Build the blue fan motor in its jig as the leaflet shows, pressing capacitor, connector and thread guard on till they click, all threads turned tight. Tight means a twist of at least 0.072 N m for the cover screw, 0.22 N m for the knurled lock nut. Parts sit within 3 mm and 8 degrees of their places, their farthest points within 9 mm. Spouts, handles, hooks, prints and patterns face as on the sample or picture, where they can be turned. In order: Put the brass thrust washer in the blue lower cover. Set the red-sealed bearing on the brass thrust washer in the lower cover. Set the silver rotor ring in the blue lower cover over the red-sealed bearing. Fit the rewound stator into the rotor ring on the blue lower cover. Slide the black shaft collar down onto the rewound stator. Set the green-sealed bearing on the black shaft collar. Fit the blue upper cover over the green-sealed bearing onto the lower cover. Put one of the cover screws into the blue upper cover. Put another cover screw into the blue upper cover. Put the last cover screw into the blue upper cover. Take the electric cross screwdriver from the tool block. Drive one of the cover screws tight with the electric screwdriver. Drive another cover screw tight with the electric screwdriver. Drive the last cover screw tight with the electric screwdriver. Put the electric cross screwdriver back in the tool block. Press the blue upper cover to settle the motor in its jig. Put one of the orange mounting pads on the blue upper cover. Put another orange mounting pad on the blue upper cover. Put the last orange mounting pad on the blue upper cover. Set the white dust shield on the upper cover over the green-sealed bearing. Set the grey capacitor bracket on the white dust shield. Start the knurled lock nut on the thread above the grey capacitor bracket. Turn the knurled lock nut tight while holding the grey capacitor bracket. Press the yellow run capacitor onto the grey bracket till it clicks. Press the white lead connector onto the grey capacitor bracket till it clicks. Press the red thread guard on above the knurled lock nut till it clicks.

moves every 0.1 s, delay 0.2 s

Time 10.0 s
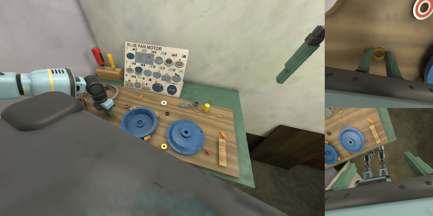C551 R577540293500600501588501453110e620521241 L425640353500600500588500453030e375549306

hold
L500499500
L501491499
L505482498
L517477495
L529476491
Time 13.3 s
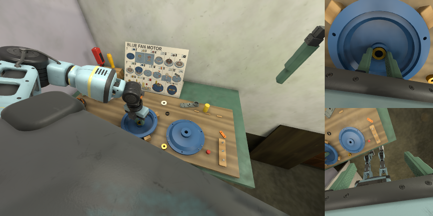C551 R577540293500600501588501453110e620521241 L471637337500600500588500453034e401549329

L500496500
L500488500
L497479504500497500508
L492474511500492500500
L486477519500487500500e488489492
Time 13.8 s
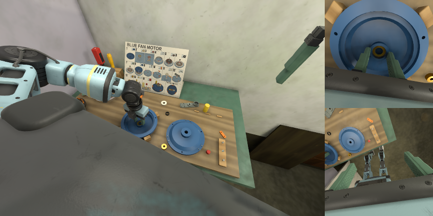C551 R577540293500600501588501453110e620521241 L471633337500600500588500453038e399548328

L480485526500484500500
L476491531500482500500
L475495533500481501500
L475497533500481501500
L476500532500481500500
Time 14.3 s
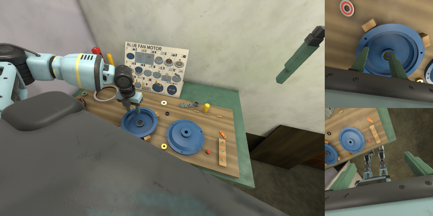C551 R577540293500600501588501453110e620521241 L462624349501600500597499476046e393545324

L476504532501481500500
L477509531501482500500
L482513523500486500500e504501503
L491516512500491500500
L498513504
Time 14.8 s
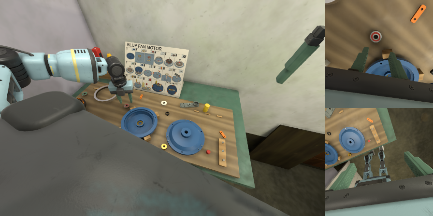C551 R577540293500600501588501453110e620521241 L449626367500600500599500512046e391546322

hold
L500501500
L500500500
hold
L500506500
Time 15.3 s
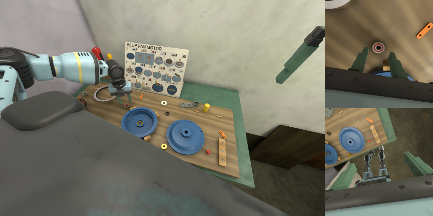C551 R577540293500600501588501453110e620521241 L447631370500600500598500520046e392547323

L500515500
L500520500
L500518500
L500512501
L500506500
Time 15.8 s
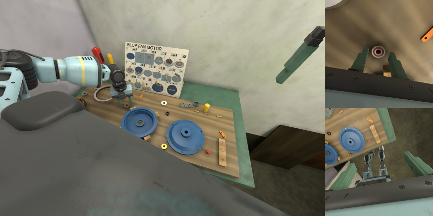C551 R577540293500600501588501453110e620521241 L447638370500600500598500520046e394549324

hold
hold
L500500500500500500481
hold
hold
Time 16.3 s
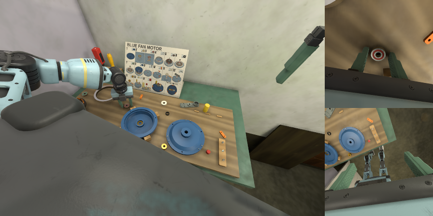C551 R577540293500600501588501453110e620521241 L447640370500600500598500520042e394550325

hold
hold
L500500500500500500496
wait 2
L501489499
L503478497500501500500
L509470488500503500500
L517469476500505500500
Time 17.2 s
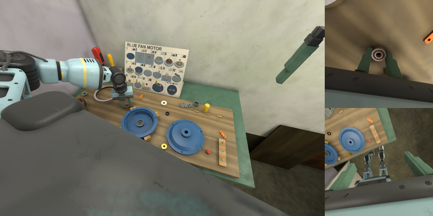C551 R577540293500600501588501453110e620521241 L447638370500600500598500520031e394549324

L525475467500506501500e497490498
L531484461500506500500e504492503
L532494458499506500500e508496506
L532502458499506500500e512499509
L529510462500506500500
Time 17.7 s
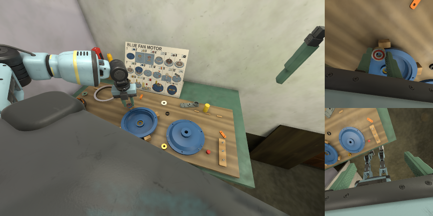C551 R577540293500600501588501453110e620521241 L457624356500600501599500511031e392545323

L523515469500505500500
L514517481
L505517493500502499500
L501510499
L500503500500500500500
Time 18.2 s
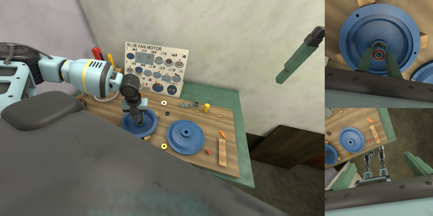C551 R577540293500600501588501453110e620521241 L471630337500600500600500502031e399547328

hold
hold
hold
hold
L499504501
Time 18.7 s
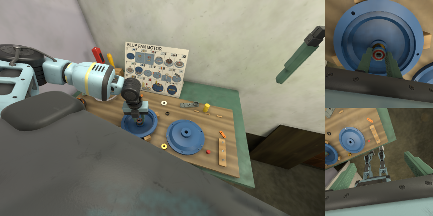C551 R577540293500600501588501453110e620521241 L471632337500600500600500501031e400548328

L499509501
L500510500
L500508500
L500506500
L500505500
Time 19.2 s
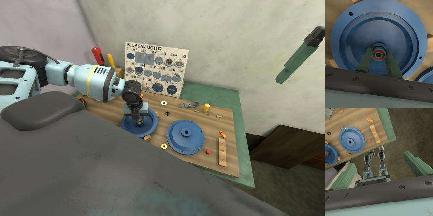C551 R577540293500600501588501453110e620521241 L471636337500600500600500501031e401549329

hold
hold
hold
hold
L500503500500500500510
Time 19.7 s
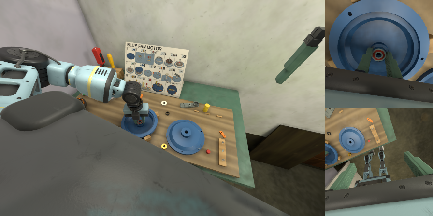C551 R577541293500600501588501453110e620521241 L471637337500600500600500501031e401550329

L500503500500500500508
hold
L500502500
L500501500
L500494500
L500487501e498492499
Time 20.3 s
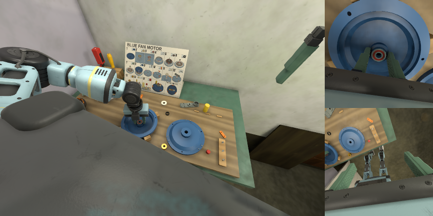C551 R577540293500600501588501453110e620521241 L471637337500600500600500501038e401550329

L501488501
hold
hold
L500500500499500500461
hold
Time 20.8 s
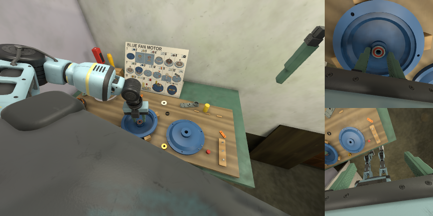C551 R577540293500600501588501453110e620521241 L471633337500600500600500501039e401548329

hold
hold
hold
hold
L500501500
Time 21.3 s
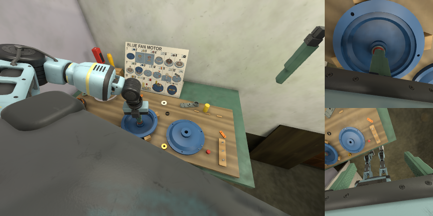C551 R577540293500600501588501453110e620521241 L471633337500600500600500501000e401548329

L500505500
L500509500
L500509500
L500508500
L499511500
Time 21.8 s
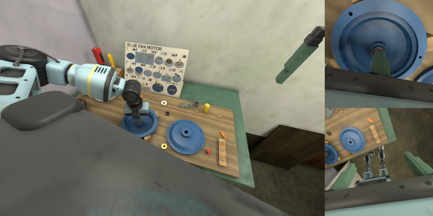C551 R577540293500600501588501453110e620521242 L471635338500600500600500501000e401549329

L499514500
L499516500
L499518500
L499517500
hold
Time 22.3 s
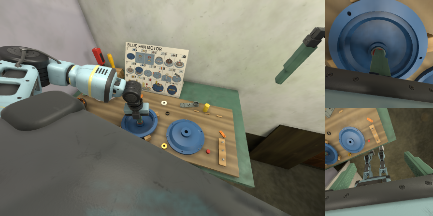C550 R577541293500600501588501453110e620521242 L472636338501600500600499501000e402549330

hold
L499504500
L498492501500500501530
L493476507500502500500
L486464515500505499500e483483489
L476471523500508500500
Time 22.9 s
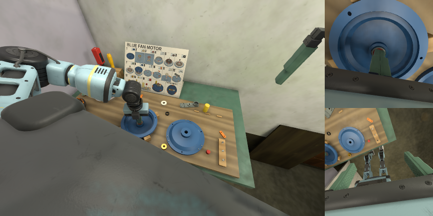C551 R577541293500600500588500453110e620521241 L471635337500600500600500501006e401549328

L469484532500510500500
L466493538499510500500
L464496539500510501500
L464498538500511501500
L465500537500511500500
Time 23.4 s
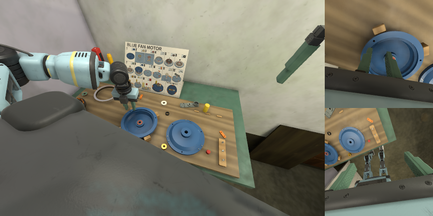C551 R577540293500600501588501453110e620521241 L458622352501600500599499486030e390544321

L465503538500511500500e498499498
L466505538500511500500e502499502
L466507538500511500500e505501504
L466511535500511500500e508504507
L471514531501510500500
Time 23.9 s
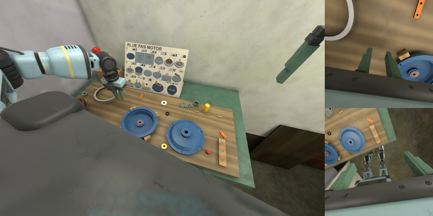C551 R577540293500600501588501453110e620521241 L436623375500600499593499464030e388545320

L477519524501508501500
L487519514501505501500
L496516505
L499510500500501500500
hold
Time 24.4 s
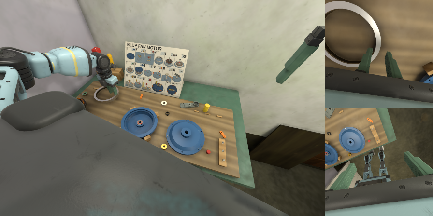C551 R577540293500600501588500453110e620521241 L424631388500600500587500452030e393548323

hold
hold
L500506500
L500512500
L500514500
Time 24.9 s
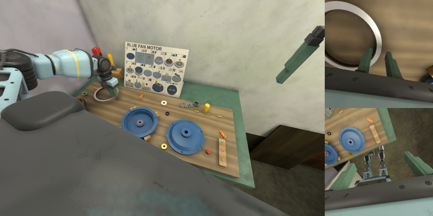C551 R577540293500600501588501453110e620521241 L424633388500600500587500451030e393549324

L500511500
L500506499
hold
hold
L500500500500500500470
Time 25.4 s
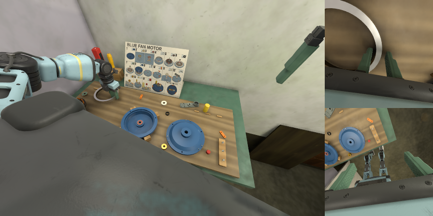C551 R577540293500600501588501453110e620521241 L424639388500600500587500451030e395551325

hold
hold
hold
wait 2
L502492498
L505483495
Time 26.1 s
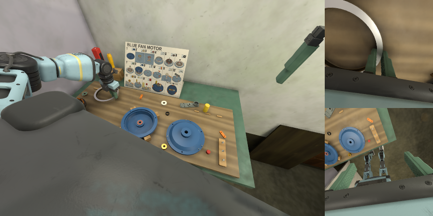C551 R577540293500600501588501453110e620521241 L424639388500600500587500451012e395551325

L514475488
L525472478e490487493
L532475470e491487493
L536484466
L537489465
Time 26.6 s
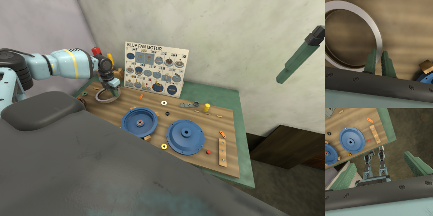C551 R577540293500600501588501453110e620521241 L432628381500600501587500451010e390546321

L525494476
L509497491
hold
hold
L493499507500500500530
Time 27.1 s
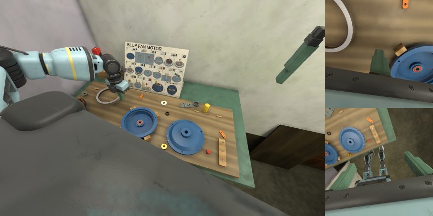C551 R577540293500600501588501453110e620521241 L445623369500600500587500451000e389545320

L485499514
L477504522
L472511527
L474516526
L480518520
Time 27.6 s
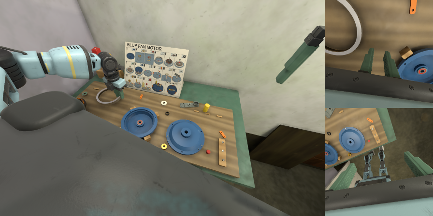C551 R577540293500600501588501453110e620521241 L439624375500600500587500451030e389546320

L488517511
L496514504
L500508501
hold
hold
